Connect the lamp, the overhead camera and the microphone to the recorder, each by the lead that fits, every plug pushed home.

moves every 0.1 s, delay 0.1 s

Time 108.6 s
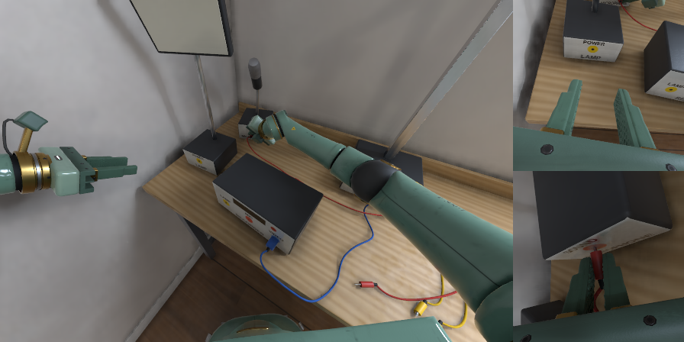C548 R492607399459562567575564486011e560569306 L423574323550558564579500439036e360537225 E495548

R502500508
R503500511
R503500511
hold
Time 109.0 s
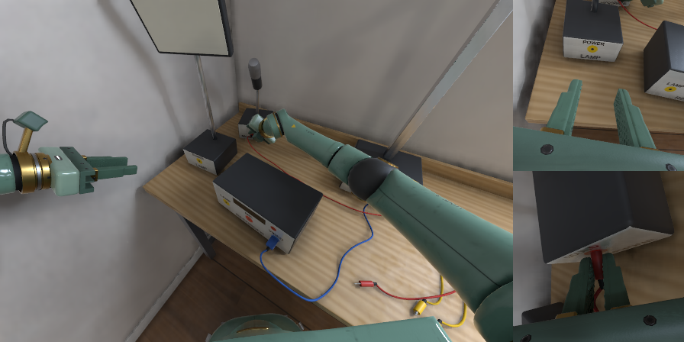C548 R492607401459563566575564486011e559568307 L423574323550558564579500439036e360537225 E495548

R502500503
R501500500
hold
hold
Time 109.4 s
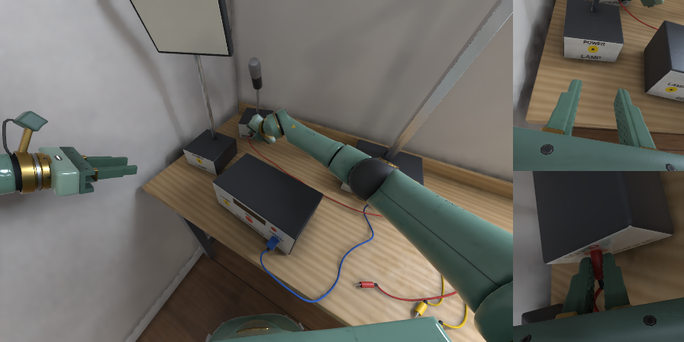C548 R492607400459563566575564486011e559568306 L423575323550558564579500439036e360537225 E495548

hold
hold
R501500500500500500517 L497503488499502500500
R502499499 L494507475498505500500
